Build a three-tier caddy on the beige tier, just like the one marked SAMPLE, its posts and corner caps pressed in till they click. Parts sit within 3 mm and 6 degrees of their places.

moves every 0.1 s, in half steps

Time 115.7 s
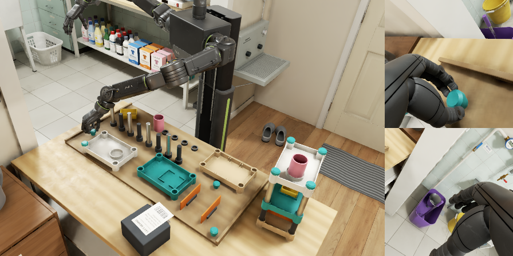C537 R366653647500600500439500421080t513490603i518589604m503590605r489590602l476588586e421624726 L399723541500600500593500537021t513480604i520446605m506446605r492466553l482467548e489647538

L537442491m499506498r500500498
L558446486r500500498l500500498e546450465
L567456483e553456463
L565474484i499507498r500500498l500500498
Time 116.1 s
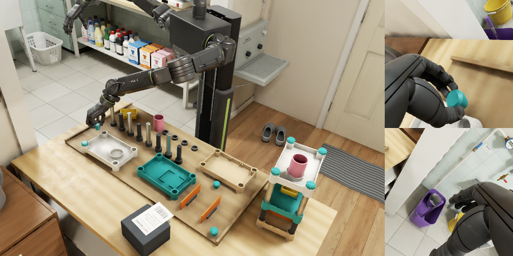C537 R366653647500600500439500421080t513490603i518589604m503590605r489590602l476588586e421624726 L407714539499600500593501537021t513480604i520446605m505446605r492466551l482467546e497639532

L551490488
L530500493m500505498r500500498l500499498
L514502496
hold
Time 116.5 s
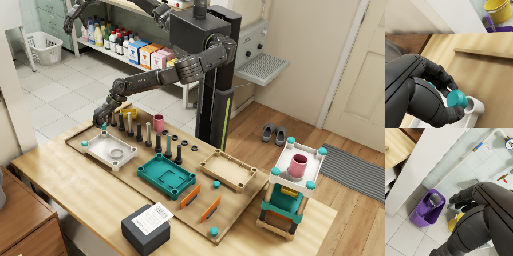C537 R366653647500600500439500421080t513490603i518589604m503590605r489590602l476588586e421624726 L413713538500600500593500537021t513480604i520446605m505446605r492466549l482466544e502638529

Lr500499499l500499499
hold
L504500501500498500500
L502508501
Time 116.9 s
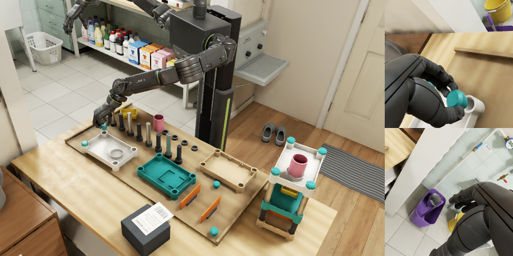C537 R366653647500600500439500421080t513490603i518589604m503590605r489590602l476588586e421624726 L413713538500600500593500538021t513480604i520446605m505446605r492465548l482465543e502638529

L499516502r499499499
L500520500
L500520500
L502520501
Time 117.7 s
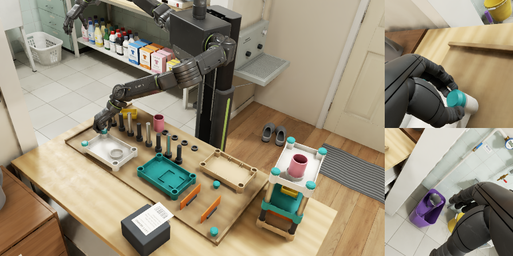C537 R366653647500600500439500421080t513490603i518589604m503590605r489590602l476588586e421624726 L413720537500600500592500538021t513479604i520446605m505446605r491465547l482465543e501642529

hold
hold
L502500501t501484496i499509498m500507497r500499500
L502502501t503471489i498516495m500514494r500500501l500501501
L502506501t505459478i496523490m499521489
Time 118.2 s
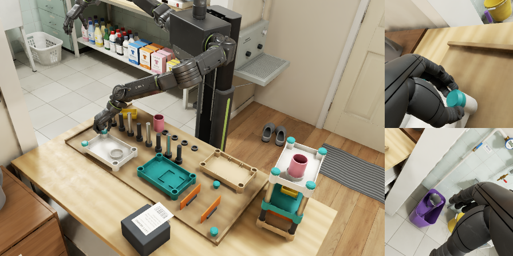C537 R366653647500600500439500421080t513490603i518589604m503590605r489590602l476588586e421624726 L413721538500600500592500538020t512479604i521446605m505446605r491464547l482465543e500643529

L504510499t506458478
L504516499t507458477i494522490m498522489r500499499l500499500
L504520499m498523488
L503524499t510458476
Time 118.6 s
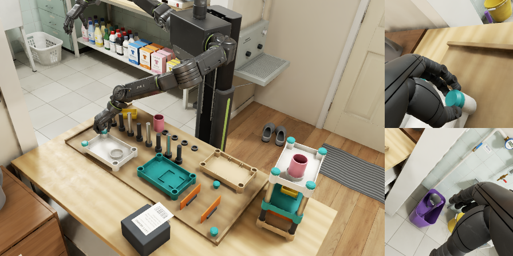C537 R366652647500600500439500421080t513490603i518589604m503590605r489590602l476588586e421624726 L413721538499600500593501538017t509478604i524450605m506446605r491464547l481465543e500644529

L503528497
L503530497t509459477
L505532497
hold
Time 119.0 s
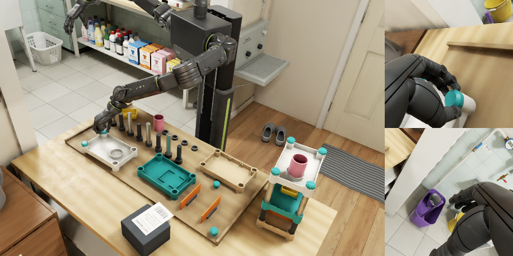C537 R367652647500600500439500421080t513490603i518589604m503590605r489590602l476588586e421624726 L412722538499600500593501538017t509478603i523450605m505446604r491464547l481465543e500644530

hold
Re500502500 L505516497t507467486i495515494m499517493e495500503
L505504497t502488497i498505498m500506498e497494501
L505502497t500501500i500499500m500501500e497494501
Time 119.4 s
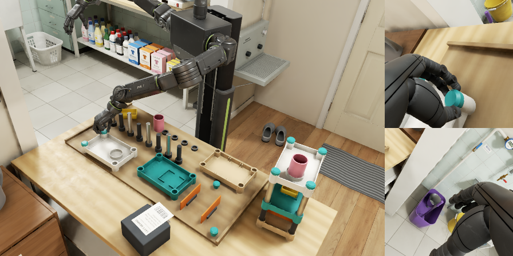C537 R366653647500600500439500421080t513490603i518589604m503590605r489590602l476588586e421624725 L412721538500600500592501538018t509478603i524450605m506445605r491464547l481465543e500643530

L504502499t500501500m500499500
Lt500501500i500498500m500499500
L506498500t500501500i500498500m500498500
L506482500t501504500i500493500m500495500r500501501l500500501
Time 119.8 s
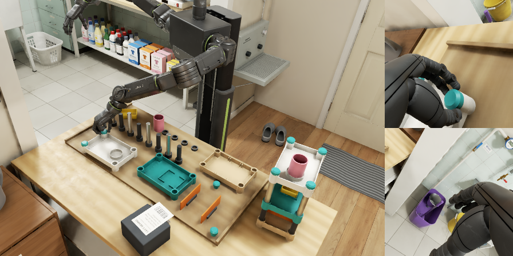C537 R366653647500600500439500421080t513490603i518589604m503590605r489590602l476588586e421624726 L413722538500600500592500538023t508481604i524447605m506443605r491464547l481465543e500643530

L509468497t503509500i498486500m500487500r500500503
L525460487500502500500t503511501i498483500m499485500r500501503l501501503
L547460474500506500500i497489500m500491500r500503504l501502505
L578466457500510500500t502504500m500498500r500502505e575470464
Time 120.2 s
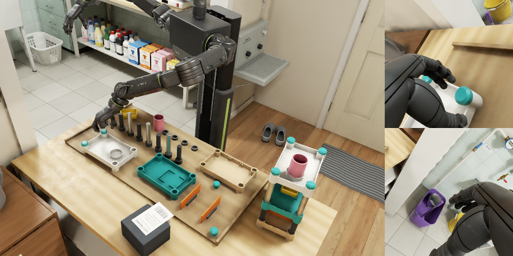C537 R366653647500600500439500421080t513490603i518589604m503590605r489590602l476588586e421624726 L416716536500600500593500537049t511491604i522430605m505429605r491466551l482466546e505639527

L599470445500512500500t501501500e600470460
L613474439500514500500r500499503l501501502e617486459
L619478437502514501500i499500500r500500502l500500501e630500464
L619482435501514498500r500500501l500500501e634504473
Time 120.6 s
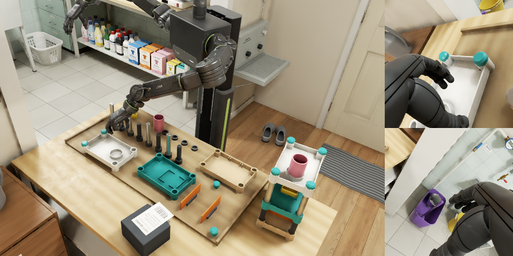C537 R366652647500600500439500421080t513490603i518589604m503590605r489590602l476588586e421624726 L434711525499600500596501529050t512492604i520430605m506430605r492466555l482467550e525636520

L619484435501514498500e632516483
L619486435501516498500
L620488433500516500500
L620490433500516500500
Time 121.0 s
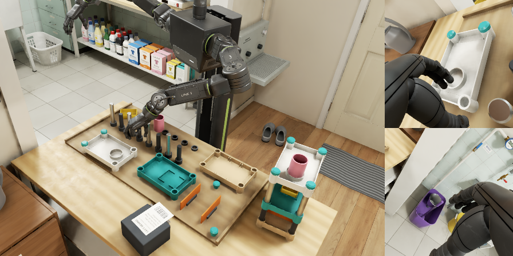C537 R366653646500600500439500421080t513490603i518589604m503590605r489590602l476588586e421624726 L455708514500600500598500520050t512492604i520430605m506430605r492466555l482467550e549639518

L619492435500514500500
L619492435501514498500
L619494435501514498500
L619496435501516498500
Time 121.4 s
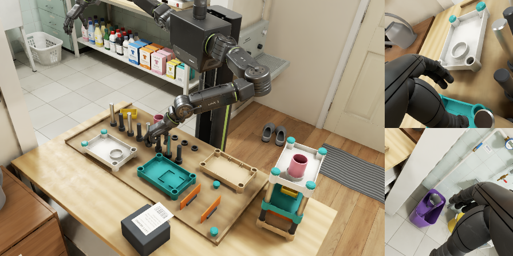C537 R366652646500600500439500421080t513490603i518589604m503590605r489590602l476588586e421624726 L476707502500600500599500512050t512492604i520430605m506430605r492466555l482467550e568643522

L619498435500516500500
L619500435500516500500
L619502435500514500500
L619506435501514498500
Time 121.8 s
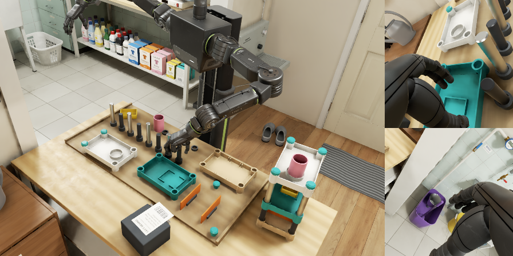C537 R366652646500600500439500421080t513490603i518589604m503590605r489590602l476588586e421624726 L497707490499600500600501502050t512492604i520430605m506430605r492466555l482467550e581647528

L617508434501514498500
L617512436499516497500
L615518435498516499500
L611528440498514499500
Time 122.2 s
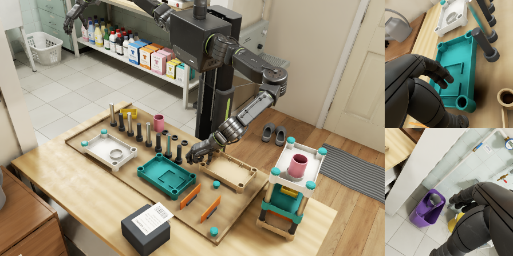C537 R366652646500600500439500421080t513490603i518589604m503590605r489590602l476588586e421624726 L517709478499600501600501493050t512492604i520430605m506430605r492466555l482467550e585648531

L601538443498512499500
L575544458499510497500
L547544474
L521530488
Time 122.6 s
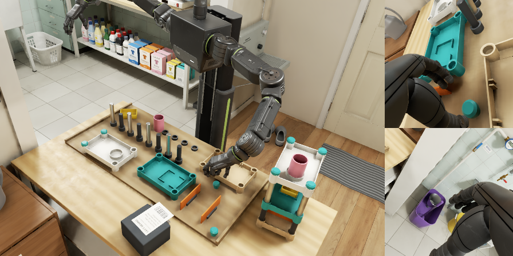C537 R366652646500600500439500421080t513490603i518589604m503590605r489590602l476588586e421624726 L532716470499600500599501487050t512492604i520430605m506430605r492466555l482467550e581648529

hold
hold
hold
L501498503
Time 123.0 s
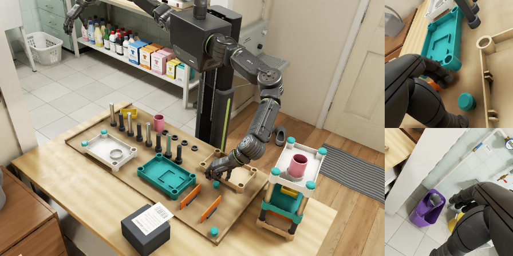C537 R366652646500600500439500421080t513490603i518589604m503590605r489590602l476588586e421624726 L533718470500600500599500487050t512492604i520430605m506430605r492466555l482467550e580648528

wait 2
L499498504
hold
L499498504
hold
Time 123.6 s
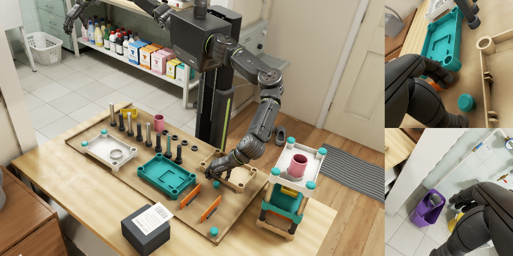C537 R366652646500600500439500421080t513490603i518589604m503590605r489590602l476588586e421624726 L533718470500600500599500487050t512492604i520430605m506430605r492466555l482467550e581648528

hold
hold
L499510502t500495500i500506500m500505500
L497520503
L497530503499502502500t500495500m500505500
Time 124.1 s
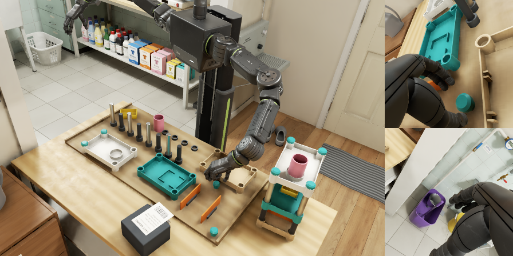C537 R366652646500600500439500421080t513490603i518589604m503590605r489590602l476588586e421624726 L532721470500600500599500487041t512488604i520435605m506434605r492466555l482467550e580649528

L499534502t500496500i500504500m500505500
L499530502t500496500i500504500m500505500
L502522501500500500500t500496500i500504500m500505500
L501512503t500496500i500504500m500505500
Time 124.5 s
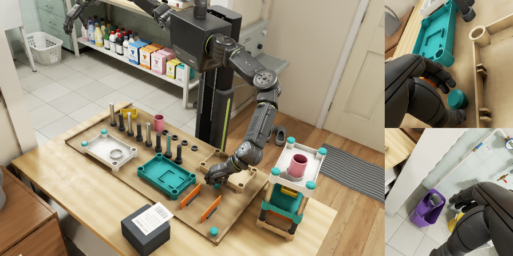C537 R366652646500600500439500421080t513490603i518589604m503590605r489590602l476588586e421624726 L532726470500600500599500486031t512484604i520439605m505440605r492466555l482467550e577650526

Lt500496500i500504500m500504500
Lt500496500i500504500m500504500
L501498503t500496500i500504500m500505500
Lt500496500i500503500
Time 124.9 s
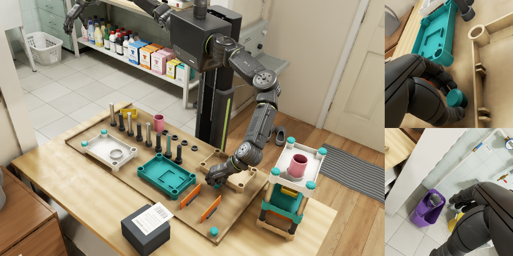C537 R366652646500600500439500421080t513490603i518589604m503590605r489590602l476588586e421624726 L532726470500600500599500486024t513480605i520444605m506445605r492466555l482467550e577650526

Lt500501500i500504500m500499500
Lt500496499i500501500m500501499
L501496503t501490498i500502499m500504498r500500498l501500498
L499480502t501489498
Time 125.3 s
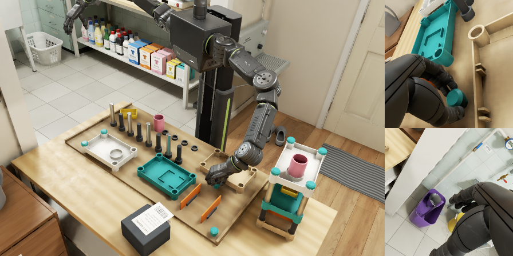C537 R366652646500600500439500421080t513490603i518589604m503590605r489590602l476588586e421624726 L532726470500600500599500486022t513479604i520444605m506445605r492466554l482467549e577650526

L492464504500498500500t501491498i499503499r500500497
L470450509500496500500i499504499m499505499l500500498
L444446515500492500500r500500498
L413450519500486500500r500500498l500500498
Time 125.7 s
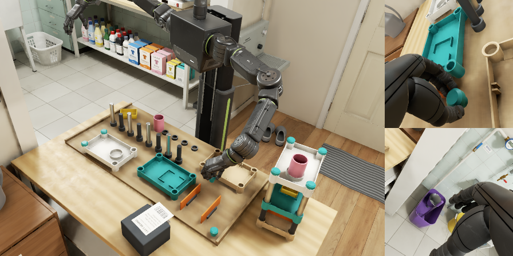C537 R366652646500600500439500421080t513490603i518589604m503590605r489590602l476588586e421624726 L526718471500600500599500489022t513479604i520443605m505445605r492467552l482467547e580648528

L395456524500484500500
L384466526500482500500t500491498i499505499r500500498l501499498
L379472527499482502500
L377478528499480502500r500499498l500499498
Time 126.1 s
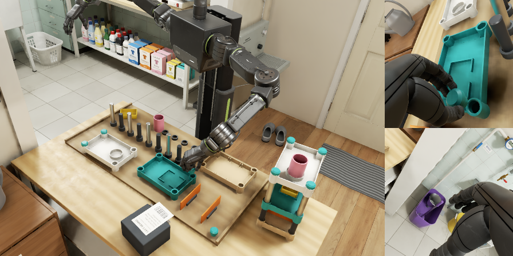C537 R366653646500600500439500421080t513490603i518589604m503590605r489590602l476588586e421624726 L505712475500600500600500500022t513479604i519444605m505445605r492467550l482466545e577647526

L377480528499480502500t500490498m500505498r500499498
L377484528499480502500t500489498i500506499m500506498l500500498
L377488528499482502500r500499499l500499499
L377492528500482500500t501488497
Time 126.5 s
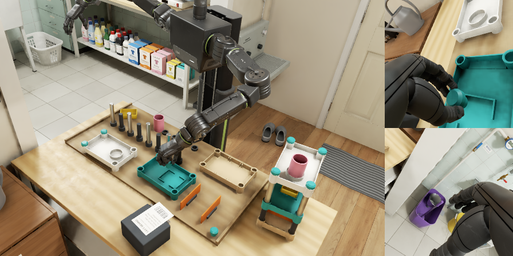C537 R366653646500600500439500421080t513490603i518589604m503590605r489590602l476588586e421624726 L483710480500600500599500512021t512479605i520444605m505446605r492465548l482465543e566645522

L374494529500480500500e408480477
L375494527500480500500e403478482
L377496528499480502500r499499499e395478486
L377500528499480502500e391484493
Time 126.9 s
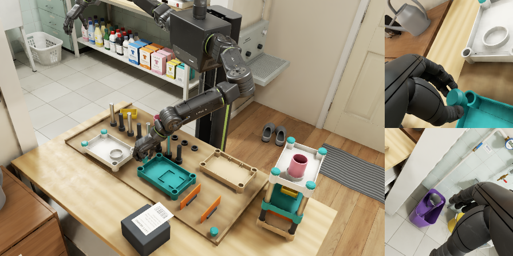C537 R366653646500600500439500421080t513490603i518589604m503590605r489590602l476588586e421624726 L460709485500600500597499524021t512478604i520444605m505445605r491465547l482465543e550642518

L379502527499480502500e384486499
L381506527499482502500e382492506
L389510524499482502500e384496513
L411516521500486500500
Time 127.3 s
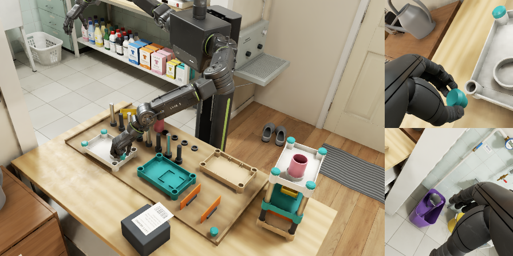C537 R366653646500600500439500421080t513490603i518589604m503590605r489590602l476588586e421624726 L439711489500600501594500534021t512478604i520444605m505445605r491464547l482465543e530640518

L439518513500490500500
L468514506
L489506502t501491498
L502502501497498501500t501492498i499504498m501504498
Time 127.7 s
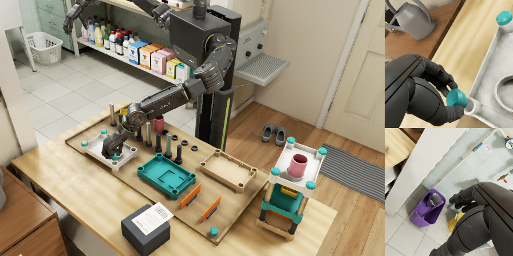C537 R366653646500600500439500421080t513490603i518589604m503590605r489590602l476588586e421624726 L433713490500600501593500537021t512479605i520444605m505446605r491464547l482465543e521641520

L504500501
Li499504499
hold
hold
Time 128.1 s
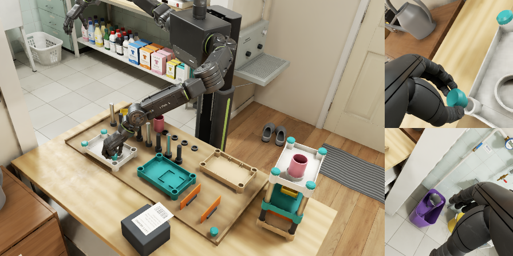C537 R366653647500600500439500421080t513490603i518589604m503590605r489590602l476588586e421624726 L433713490500600500593500538022t513479604i520444605m506445605r491464547l482465543e520641520

hold
L504498499
Lt501491498
L504498499
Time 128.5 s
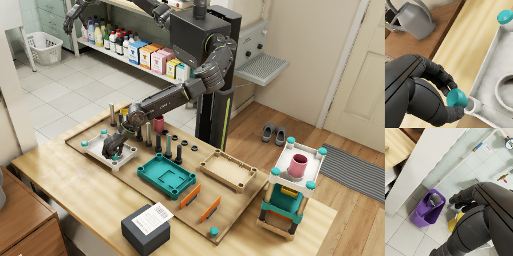C537 R366653646500600500439500421080t513490603i518589604m503590605r489590602l476588586e421624726 L433713490500600500593500538022t513479604i520444605m506445605r491464547l482465543e521641520

Lt501490498i499505499m499505499
hold
hold
L502508501502500501500m500505498
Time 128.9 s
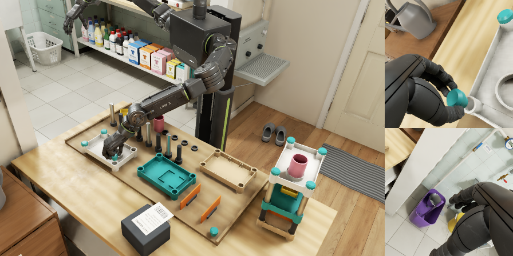C537 R366653646500600500439500421080t513490603i518589604m503590605r489590602l476588586e421624726 L433713490500600500593500538021t513479604i520444605m505446605r491464547l482465543e521641520

L502518501
L502524501
L502522501
L504520501
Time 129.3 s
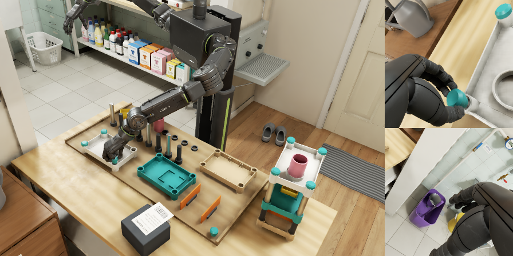C537 R366653646500600500439500421080t513490603i518589604m503590605r489590602l476588586e421624726 L433717490500600501593500538021t513479605i520444605m505446605r491464547l482465543e520643520

L504518501t500489497
L504516501m500505498
L504516501t500488497i499506498m500506498
L502512501
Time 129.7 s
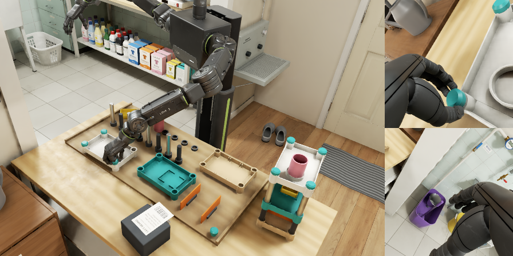C537 R366653646500600500439500421080t513490603i518589604m503590605r489590602l476588586e421624726 L433720490500600501593500538021t512479604i519444605m505445605r491464547l482465543e519645521

hold
hold
hold
Lt503478493i499511497m499511496r500500501l500501501
L504502501t505464483i498518493m499518491
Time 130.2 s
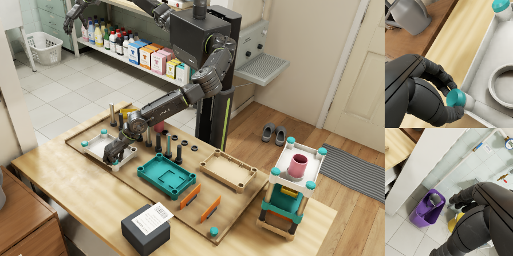C537 R366653647500600500439500421080t513490603i518589604m503590605r489590602l476588586e421624726 L433721490500600501593500538021t512478604i520444605m505446605r491464547l482465543e519646521

L504506501t506458477i497522491m499521489
L504510501t506458476i497523490m499521488l500500499
L502514501r500499499
L502518501
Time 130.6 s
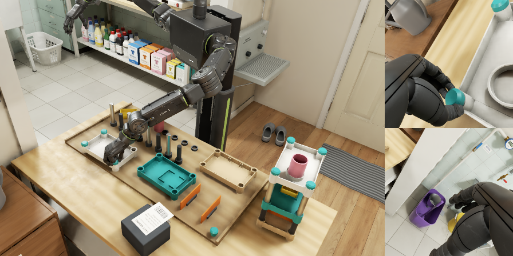C537 R366652647500600500439500421080t513490603i518589604m503590605r489590602l476588586e421624726 L433721490499600500593501538018t513477604i516444605m503448604r491464548l481465543e519646521

L502522501m501520489
L502526501
L504528501
L504530501
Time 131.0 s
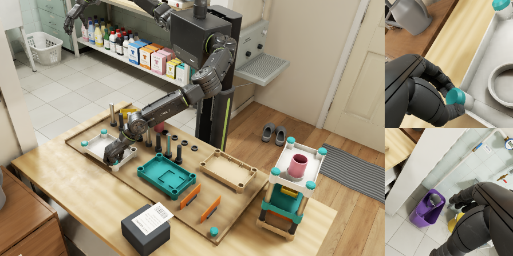C537 R367652647500600500439500421080t513490603i518589604m503590605r489590602l476588586e421624726 L433722490499600500592501538019t514478604i516445604m505448604r491464547l481465543e518647521

hold
Li501522491m499520490
hold
hold
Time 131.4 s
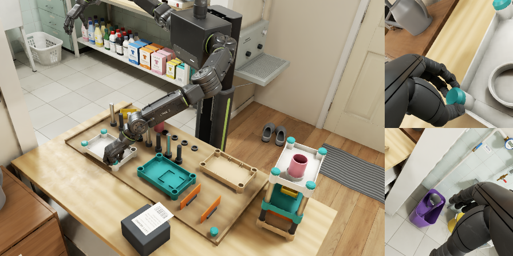C537 R366652647500600500439500421080t513490603i518589604m503590605r489590602l476588586e421624726 L433722490498600500592501538017t514478604i526448604m505448603r491464547l481465543e518648521

Lt504458476i491517493
R500498494 L504526501t503467485i491514495m499516494
R500490494 L504516499t501488497i497504499m500506499
R500484494 L504504499t501501500i502502499m501500500
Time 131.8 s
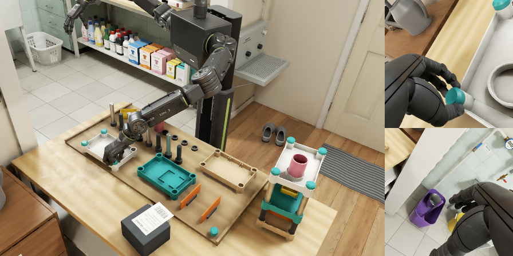C537 R366652647500600500439500421080t513490603i518589604m503590605r489590602l476588586e421624725 L433722490499600500593501538018t514477604i525447605m505447603r491464547l481465543e518648521

R499484496 L504502499t500502500i502501499m501499500
Lt500502500i502500499m500498500
R506494502 L506500502t500501500i502499500m500497501
L505494504t499504500i499493500m500493501r500501502l500501502e496492501
